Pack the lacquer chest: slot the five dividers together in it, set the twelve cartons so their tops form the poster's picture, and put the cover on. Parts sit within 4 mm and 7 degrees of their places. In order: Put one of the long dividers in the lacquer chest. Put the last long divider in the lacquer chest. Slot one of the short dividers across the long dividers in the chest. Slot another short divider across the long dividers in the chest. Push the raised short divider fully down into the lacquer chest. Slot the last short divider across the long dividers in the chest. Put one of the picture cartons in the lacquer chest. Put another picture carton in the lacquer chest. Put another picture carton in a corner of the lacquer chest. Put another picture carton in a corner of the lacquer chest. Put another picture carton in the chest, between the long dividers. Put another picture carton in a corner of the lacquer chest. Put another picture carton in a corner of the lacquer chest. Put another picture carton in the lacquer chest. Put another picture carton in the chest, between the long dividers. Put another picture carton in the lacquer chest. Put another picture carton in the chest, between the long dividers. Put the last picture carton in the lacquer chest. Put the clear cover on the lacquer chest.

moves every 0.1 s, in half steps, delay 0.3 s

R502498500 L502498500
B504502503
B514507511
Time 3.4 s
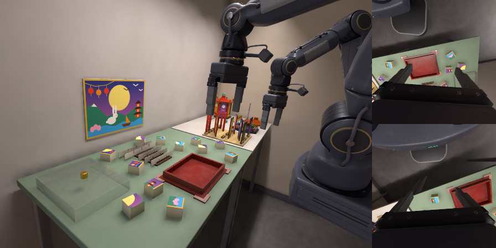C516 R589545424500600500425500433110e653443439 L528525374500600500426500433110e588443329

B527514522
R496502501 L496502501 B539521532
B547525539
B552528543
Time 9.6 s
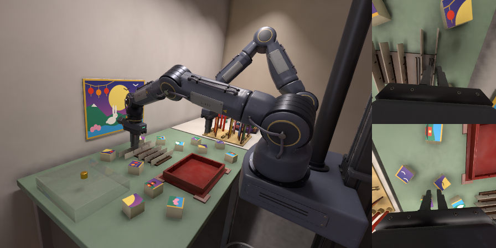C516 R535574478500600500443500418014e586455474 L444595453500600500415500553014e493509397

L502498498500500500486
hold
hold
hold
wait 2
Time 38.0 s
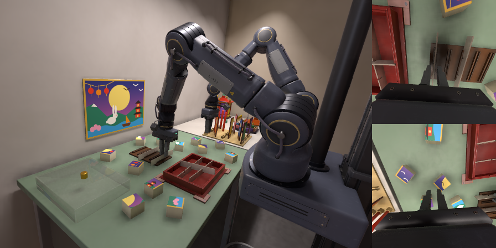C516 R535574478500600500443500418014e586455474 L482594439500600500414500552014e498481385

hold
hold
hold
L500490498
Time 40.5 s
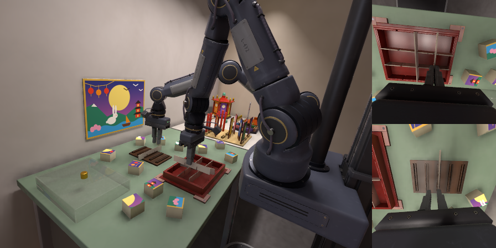C516 R469585449500600500412501548014e542499442 L510583404500600500448500415001e523452376

hold
R502496502500500500500
hold
R504498501
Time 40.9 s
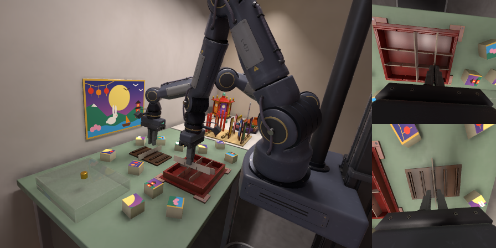C516 R467585448500600500415500552014e541502442 L510583404500600500448500415001e523452376

hold
hold
R502498500
hold
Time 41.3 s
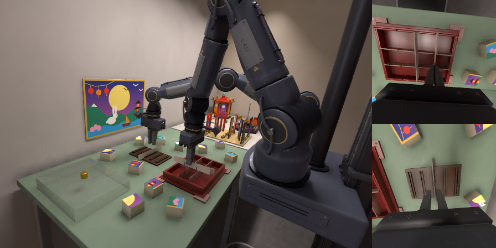C516 R467585448500600500415500552014e541502442 L510583404500600500448500415001e523452376

R502502500 L502506502500500502504
R502508500 L502518502501500504500
R502514500 L502524502503500505500
R502514502 L502520500
R502514500 L504514501502500502500
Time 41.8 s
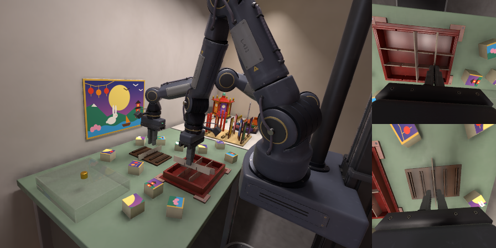C516 R466586448500600500415500552014e541503442 L510585404499600500448500415001e523453378

R504516501 L504510501
R504518501 L504508499
R502518500 L504506499
R502516500 L504504499498500498500
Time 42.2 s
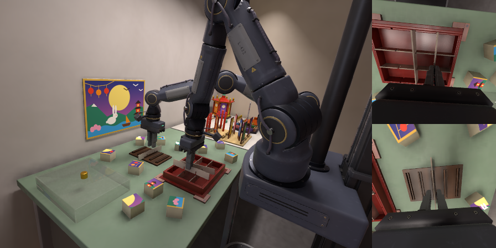C516 R466589448500600500415500552014e540505442 L510588404497600502448500415002e522455383

R502512500 L504504499497500495500
R504512501 L502512500497500495500
R502510500 L502520500
R502508500 L502526500
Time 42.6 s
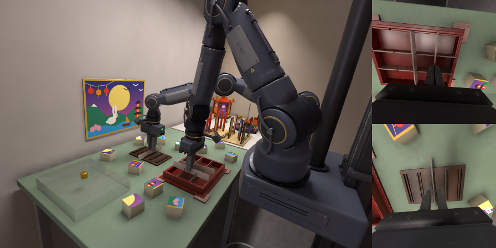C516 R466593448500600500415500552014e540507442 L511590404499600501448500415002e521456383

R502504500 L502528500
R504502501 L502522500
L502510500
R502496498 L502506500
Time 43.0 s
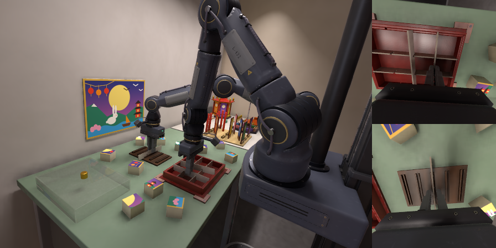C516 R466595448500600500415500552014e540509442 L511595404500600500448500415002e518460387

hold
hold
hold
hold
